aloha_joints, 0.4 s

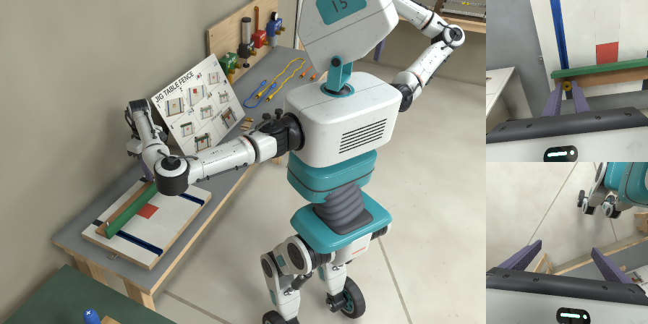R joints 156 67 -115 110 126 -115 46, 310 -340 292, -1 0 -100, 0 100 0, 128. L joints 82 97 -77 104 93 -95 40, 330 537 68, 0 -1 -100, -55 83 -1, 25. Torso joints 328. Base. Camera -721 755 965, 68 -37 -63, -48 -88 0
[1.435, 1.700, -1.342, 1.808, 1.615, -1.654, 0.697, 0.19, 2.715, 1.175, -2.010, 1.928, 2.207, -2.012, 0.801, 1.00, 0.328, 0.000, 0.000, 0.000]

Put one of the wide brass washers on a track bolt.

[1.421, 1.697, -1.354, 1.808, 1.606, -1.636, 0.691, 0.00, 2.715, 1.176, -2.010, 1.928, 2.207, -2.012, 0.801, 1.00, 0.328, 0.000, 0.000, 0.000]
